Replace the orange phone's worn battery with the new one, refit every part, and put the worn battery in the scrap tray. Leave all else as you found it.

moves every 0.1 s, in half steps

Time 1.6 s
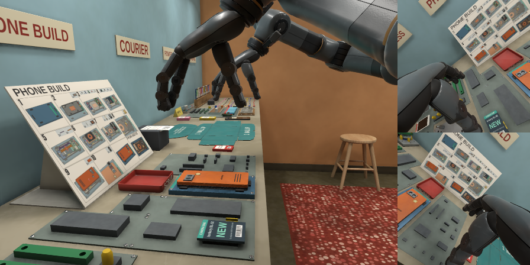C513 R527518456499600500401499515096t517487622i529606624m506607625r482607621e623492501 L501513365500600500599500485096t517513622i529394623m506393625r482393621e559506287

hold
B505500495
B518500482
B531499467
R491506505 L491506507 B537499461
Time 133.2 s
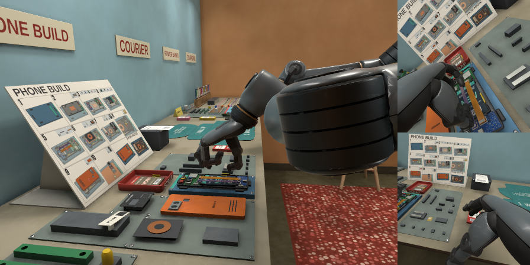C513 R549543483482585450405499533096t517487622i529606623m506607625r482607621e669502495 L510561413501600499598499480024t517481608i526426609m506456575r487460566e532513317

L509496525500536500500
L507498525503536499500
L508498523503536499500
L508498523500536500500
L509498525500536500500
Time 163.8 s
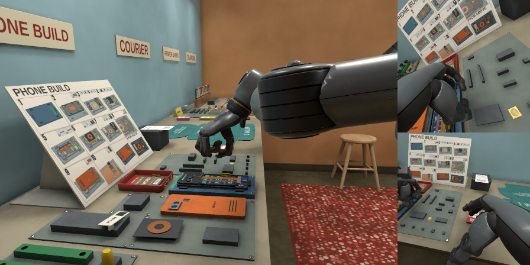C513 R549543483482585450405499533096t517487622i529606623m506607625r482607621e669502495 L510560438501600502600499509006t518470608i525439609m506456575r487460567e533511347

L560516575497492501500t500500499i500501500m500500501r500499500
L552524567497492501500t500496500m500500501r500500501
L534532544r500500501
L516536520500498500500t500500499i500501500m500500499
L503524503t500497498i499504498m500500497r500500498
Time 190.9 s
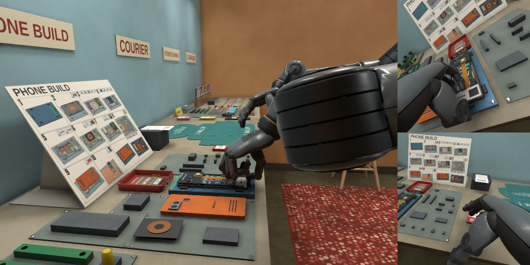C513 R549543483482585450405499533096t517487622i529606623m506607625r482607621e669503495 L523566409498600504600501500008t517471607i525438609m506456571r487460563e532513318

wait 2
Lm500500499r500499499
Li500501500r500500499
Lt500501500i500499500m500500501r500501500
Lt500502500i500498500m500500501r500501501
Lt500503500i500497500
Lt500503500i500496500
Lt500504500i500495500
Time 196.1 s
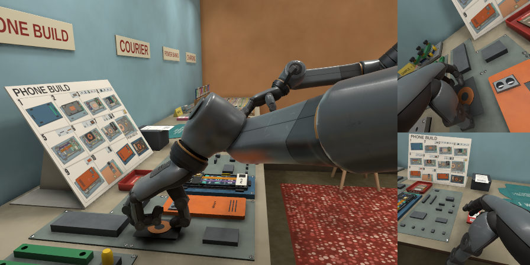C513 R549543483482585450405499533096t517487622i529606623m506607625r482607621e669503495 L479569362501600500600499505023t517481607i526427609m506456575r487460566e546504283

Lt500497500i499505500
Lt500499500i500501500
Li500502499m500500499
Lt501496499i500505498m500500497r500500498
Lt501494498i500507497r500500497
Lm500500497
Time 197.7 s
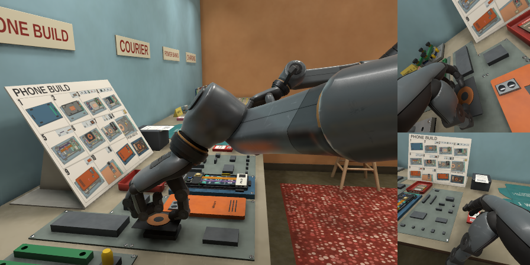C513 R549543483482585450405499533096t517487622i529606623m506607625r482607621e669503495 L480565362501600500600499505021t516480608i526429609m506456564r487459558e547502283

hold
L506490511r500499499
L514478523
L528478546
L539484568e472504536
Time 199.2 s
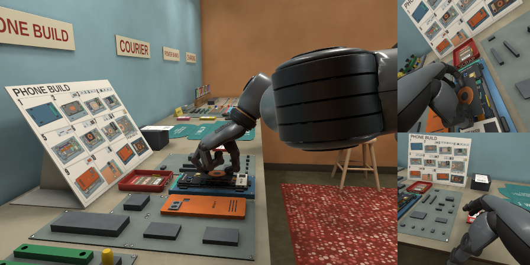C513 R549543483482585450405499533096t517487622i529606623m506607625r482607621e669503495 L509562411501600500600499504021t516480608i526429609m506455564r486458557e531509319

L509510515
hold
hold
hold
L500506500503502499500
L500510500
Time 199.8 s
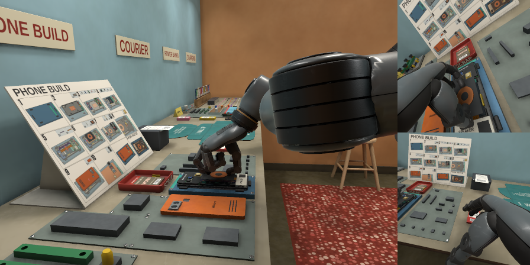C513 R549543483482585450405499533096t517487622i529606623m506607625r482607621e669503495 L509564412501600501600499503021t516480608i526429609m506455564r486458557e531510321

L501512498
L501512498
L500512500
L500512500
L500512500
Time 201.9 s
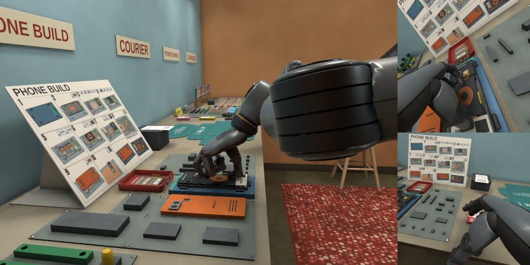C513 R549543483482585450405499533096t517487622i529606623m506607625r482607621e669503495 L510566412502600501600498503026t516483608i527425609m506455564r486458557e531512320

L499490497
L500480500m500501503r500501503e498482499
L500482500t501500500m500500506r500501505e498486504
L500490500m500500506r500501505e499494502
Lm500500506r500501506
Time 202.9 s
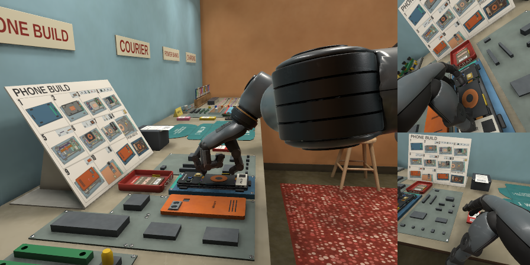C513 R549543483482585450405499533096t517487622i529606623m506607625r482607621e669503495 L509561411502600501600498498037t517490615i527416617m506457574r487460567e531509319

L494488484500526500500t500508511
L493492480500534500500
L492494477500536500500
L492498477500536500500t500501501
L491498479500538500500
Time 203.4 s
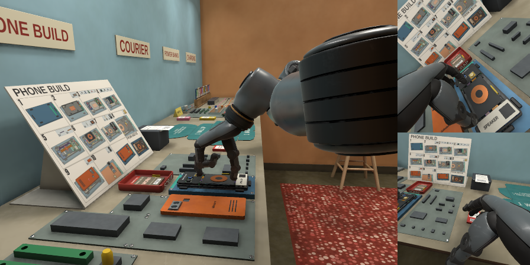C513 R549543483482585450405499533096t517487622i529606623m506607625r482607621e669503495 L507560406502600500594498467046t517496624i527410625m506457575r487460567e534506307

L491498479500538500500t500501500e518486451
L492498477502536501500e517482455
L492500477502536501500
L492500477500538500500
L491500479501538498500
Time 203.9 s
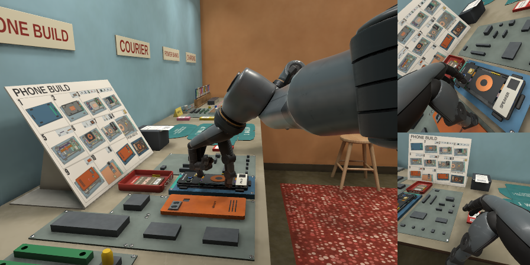C513 R549543483482585450405499533096t517487622i529606623m506607625r482607621e669503495 L505559400501600500577499436046t517497623i527410625m506457575r487460567e538503295

L491500479501536498500
L491500479500536500500
L490500476500536500500
L490500476500538500500
L492500477500538500500
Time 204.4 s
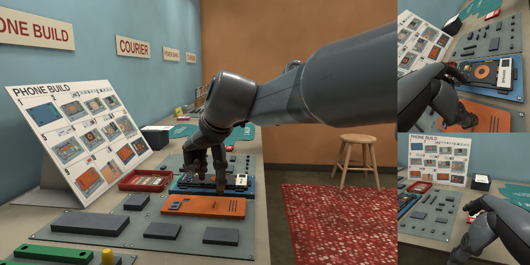C513 R549543483482585450405499533096t517487622i529606623m506607625r482607621e669503495 L502560394501600500551499414046t517497623i527411625m506457575r487460567e543499288

L491500479500536500500
L491502479500536500500
L492502477500538500500
L490502476500538500500e499494502
L491504479500536500500e499494502
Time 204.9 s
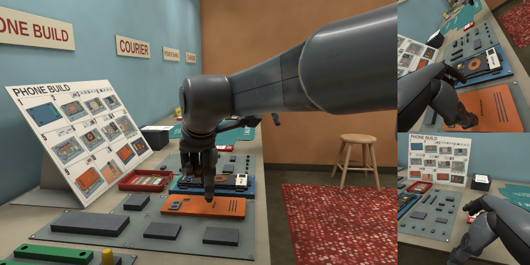C513 R549543483482585450405499533096t517487622i529606623m506607625r482607621e669503495 L500560388501600500519500402046t517497623i527411625m506457575r487460567e544497287

L492506482499536502500
L494508482500530500500
L496510488500522500500
L499512493500514500500
hold
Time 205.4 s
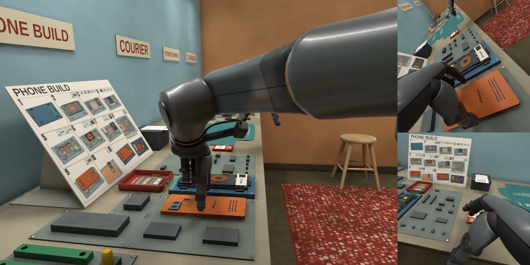C513 R549543483482585450405499533096t517487622i529606623m506607625r482607621e669503495 L499562385501600500498500400046t517497623i527411625m506457575r487460567e543499287

hold
hold
L498506499
L498512499
L498516499497500501500
L500512500
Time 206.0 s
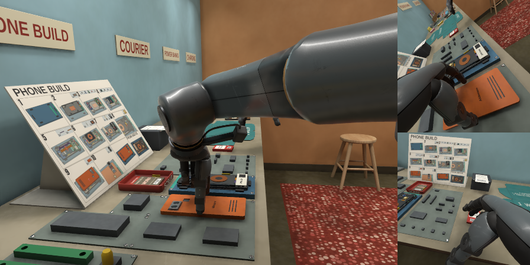C513 R549543483482585450405499533096t517487622i529606623m506607625r482607621e669503495 L498564385501600499498499400046t517497623i527411625m506457575r487460567e543500288

L502506501
hold
hold
hold
L498504499t500497496
Lt501493498i500505500
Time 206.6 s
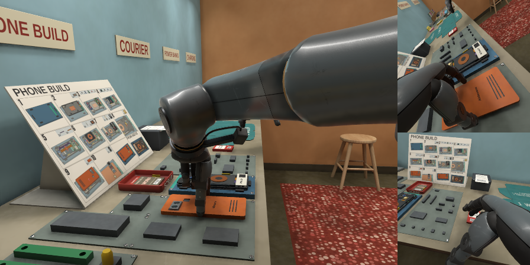C513 R549543483482585450405499533096t517487622i529606623m506607625r482607621e669503495 L499565385500600499498499400047t517497623i527410625m506457575r487460567e543500288

Lt500493501i499507500m500500498r500500498
Lt500495502i499508499m500500497
Lt500496501r500500497
Lm500500498
Lt500496499i500505499m500500498
Lt500495499i500506499r500500498
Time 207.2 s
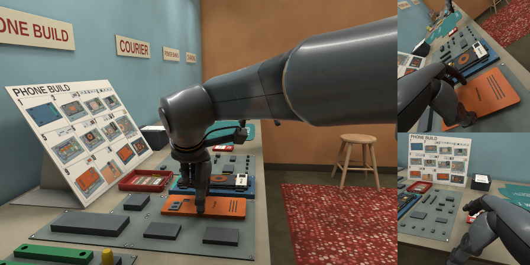C513 R549543483482585450405499533096t517487622i529606623m506607625r482607621e669503495 L499565385500600499498499400039t517492622i527416623m506456571r487460563e543500288

Lt500493500i499506500m500500498r500499498
Li499506500
Lt500492500i499507500m500500498
L500500500500500500500t500491500i499508500r500500499
L501494498t500490499i499509499m500500498
L500484500t501489499i499510499r500500498
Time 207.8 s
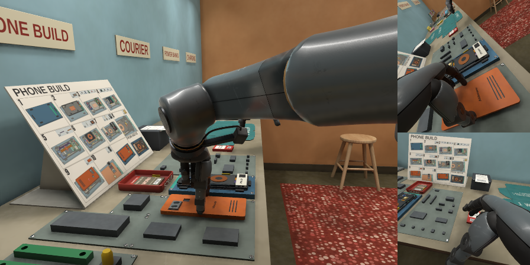C513 R549543483482585450405499533096t517487622i529606623m506607625r482607621e669503495 L499564384501600499498499400038t516491623i527417624m506456568r487459561e543500288

L500476500t501488499i499511499
L500482500t502487499i499513499m500499499
Lt502486499i499514499r500499499
Lt502485498i499515498m500499498
Lt502483498i499516498r500499499
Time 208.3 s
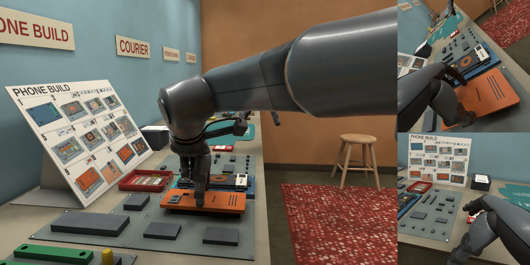C513 R549543483482585450405499533096t517487622i529606623m506607625r482607621e669503495 L498561385500600499498499400038t516491622i527417624m506455566r487458559e543499288

L501496503
L502480510t502484499i499515498m500500499r500500498
L505466524t502486499i499513498m500500498
L512468559501500498500t502487499i499512499
L519480590t502488499i499511499e465498557
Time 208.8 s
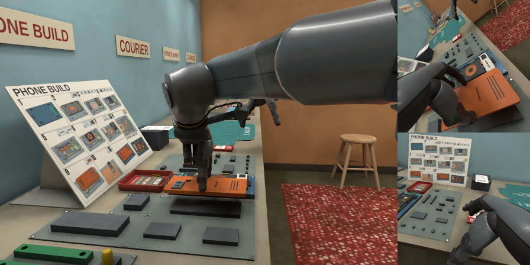C513 R549543483482585450405499533096t517487622i529606623m506607625r482607621e669503495 L500556393501600499498500400038t517491623i527417624m506455564r486458557e541498291

L520492604503500499500t502489499i499510499e463500569
L521502600e467506569
L519512575503500499500t501490499e478508554
L511516548i499509499
L505514519t501491499
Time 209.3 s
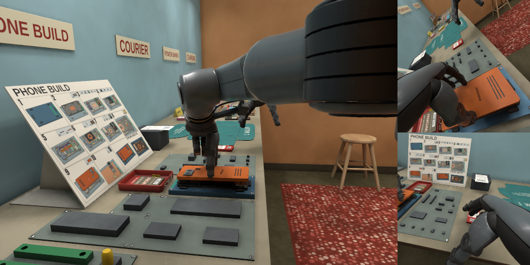C513 R549543483482585450405499533096t517487622i529606623m506607625r482607621e669503495 L505558414502600500497501400038t517491622i527417624m506455563r486458557e534499307

R499498497
hold
hold
L498506499t501488500i499511499
R502500501 L497512501499502502500t502481498i499518497
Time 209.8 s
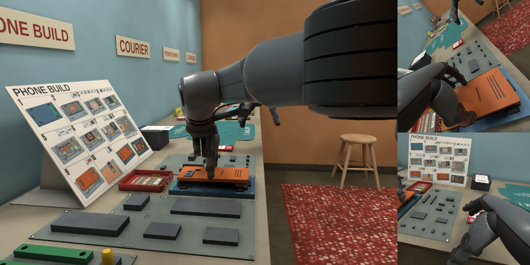C513 R549543483482585450405499533096t517487622i529606623m506607625r482607621e669503495 L505559414502600501498501400038t517491622i527417624m506455563r486458557e534499307

L499512502t502480498i498519497
L500510500
R500500500 L500510500
L500512500
L500514500
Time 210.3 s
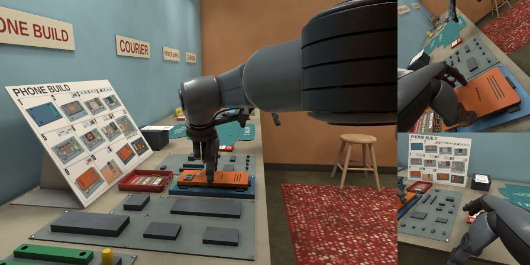C513 R549543483482585450405499533096t517487622i529606623m506607625r482607621e669503495 L505561414501600501497501400038t517491623i527417624m506455563r486458557e533501308

L500520500
L500526500
L499532497
L499532497
hold
L499522497
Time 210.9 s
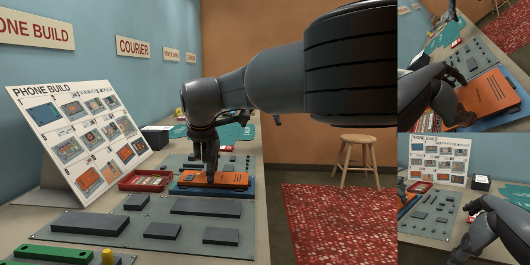C513 R549543483482585450405499533096t517487622i529606623m506607625r482607621e669503495 L505562414500600501497501400039t516493622i527418623m506455563r486458557e533501308

L497514497
L499506497
L499500497
L499498497
hold
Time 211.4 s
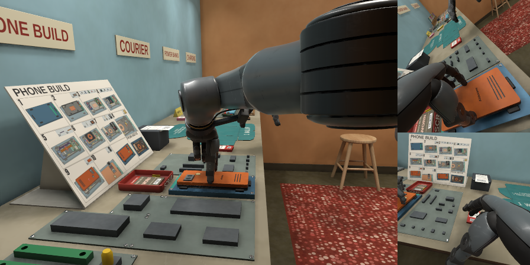C513 R549543483482585450405499533096t517487622i529606623m506607625r482607621e669503495 L505561414501600501497501400039t517491623i527417624m506455563r486458557e533501308

hold
Lt501485498i499514498
Lt500495500i499505500
Lt500501501i500500501
Lt500502501i500499502
Li500498501
hold
L501500498
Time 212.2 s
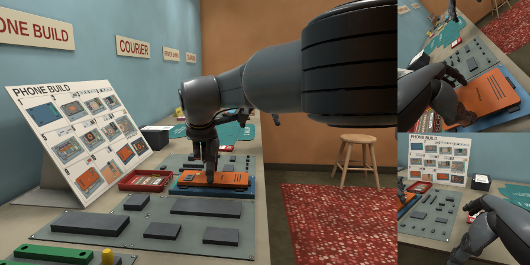C513 R549543483482585450405499533096t517487622i529606623m506607625r482607621e669503495 L504561414501600501497501400040t517493623i527416625m506455563r486458557e533501307

L500488500
L500478500i500499501
L500480500t500502500i500497501m500501504r500501503
Lt500504500i500496500m500501507r500502506
Lt500504500i500496499m500502507r500502506
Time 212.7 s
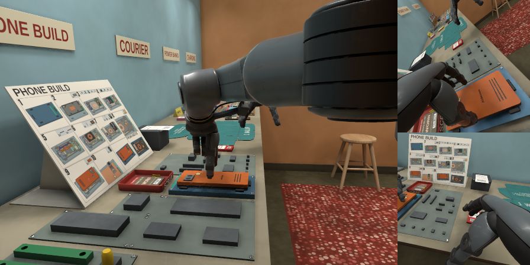C513 R549543483482585450405499533096t517487622i529606623m506607625r482607621e669503495 L505558414501600500497500400043t516495624i527413626m506456567r487459560e533500307

Lt500503500i500497499m500500506r500501506
L500496500t500504500i500495500m500500505r500500504
L500478500t500510500i501491500r500500503
L502454494t501510500i501490500e502478496
L509430478e512462477
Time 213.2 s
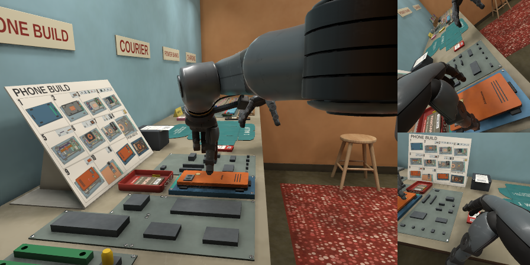C513 R549543483482585450405500533096t517487622i529606623m506607625r482607621e669503495 L505553413501600500497501400060t516506624i528402625m506457574r487460566e534498306

L515416459e518460462
L522420438t500501500e531462441
L525434424
L524456432
L516470450
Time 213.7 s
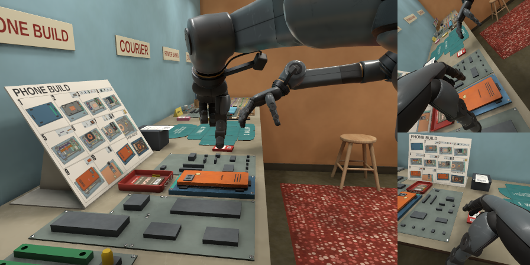C513 R549543483482585450405499533096t517487622i529606623m506607625r482607621e669503495 L510534398501600501497501400064t517509623i529399625m506457575r487460566e542489292

L509486473
hold
hold
hold
hold
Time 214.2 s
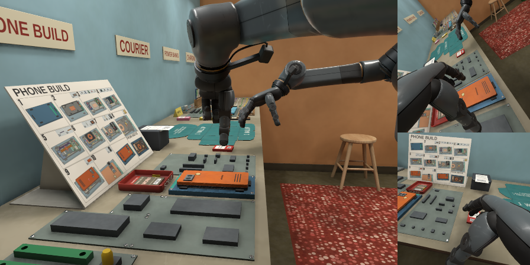C513 R549543483482585450405499533096t517487622i529606623m506607625r482607621e669503495 L511533395501600501497501400064t517508623i529399625m506457575r487460566e544488289

hold
hold
hold
hold
hold
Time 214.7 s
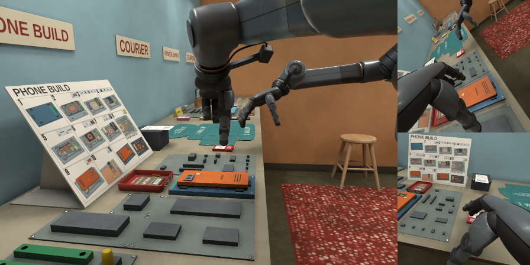C513 R549543483482585450405499533096t517487622i529606623m506607625r482607621e669503495 L511533395501600501497501400064t517508623i529399625m506457575r487460566e544488289

hold
hold
hold
hold
hold
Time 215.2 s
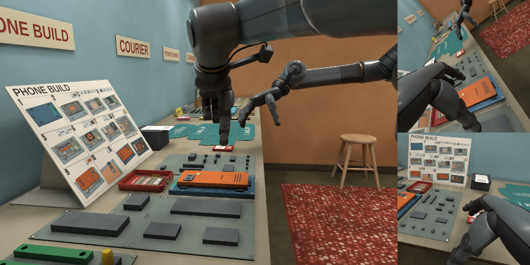C513 R549543483482585450405499533096t517487622i529606623m506607625r482607621e669503495 L511533395501600501497501400064t517508623i529399625m506457575r487460566e544488289

done
